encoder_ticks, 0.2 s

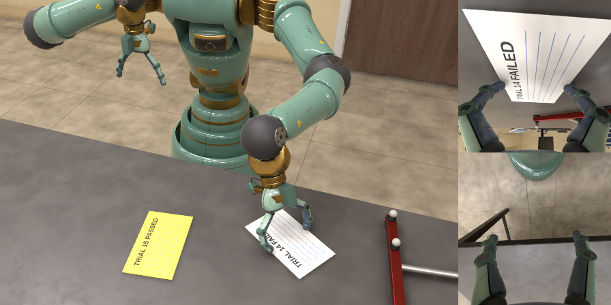R joints 98 25 -62 116 98 -115 2, 354 -36 106, 0 0 -100, 0 100 0, 83, tips 0 -50 96, 0 49 97. L joints 90 40 -68 61 51 -90 -17, 581 332 5, 23 35 -91, -83 55 0, 64, tips 0 38 90, 0 -37 90. Torso joints 167. Camera 1067 405 561, -74 -26 -62, -33 94 0
3158,2334,1343,3369,3158,736,2065,83,0,-50,96,0,49,97,3068,2507,1276,2747,2623,1026,1857,64,0,38,90,0,-37,90,167

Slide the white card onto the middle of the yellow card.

3159,2333,1344,3368,3158,735,2065,83,0,-49,96,0,49,97,3064,2506,1276,2745,2624,1030,1858,49,0,36,93,0,-32,90,166
